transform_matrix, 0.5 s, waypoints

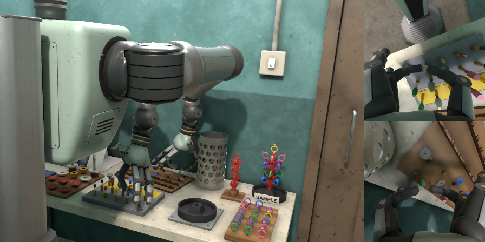R 625 -77 31, -4 15 -99, -64 76 14, 20, tips 0 -20 129, 23 103 129, 0 18 130, -23 102 129. L 308 -38 53, -34 6 -94, 41 91 -8, 8, tips 0 14 128, 23 -78 145, 0 -11 130, -23 -78 145. Base. Camera -531 -540 500, 91 36 -22, 38 -92 5
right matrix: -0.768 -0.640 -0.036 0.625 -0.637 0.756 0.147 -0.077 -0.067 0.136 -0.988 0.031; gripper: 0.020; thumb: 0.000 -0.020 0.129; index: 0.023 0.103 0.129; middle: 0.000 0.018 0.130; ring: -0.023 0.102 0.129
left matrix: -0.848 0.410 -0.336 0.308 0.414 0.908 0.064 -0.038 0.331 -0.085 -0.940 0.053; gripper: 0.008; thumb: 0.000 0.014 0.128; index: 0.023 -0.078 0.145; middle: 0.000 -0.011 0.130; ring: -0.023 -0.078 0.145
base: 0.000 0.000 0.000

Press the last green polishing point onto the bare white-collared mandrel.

right matrix: -0.768 -0.640 -0.036 0.625 -0.638 0.756 0.147 -0.077 -0.067 0.136 -0.988 0.015; thumb: 0.000 -0.019 0.128; index: 0.023 0.102 0.129; ring: -0.023 0.102 0.130
left matrix: -0.847 0.410 -0.338 0.308 0.414 0.908 0.065 -0.038 0.333 -0.085 -0.939 0.049; gripper: 0.000; thumb: 0.000 0.008 0.125; middle: 0.000 0.001 0.125
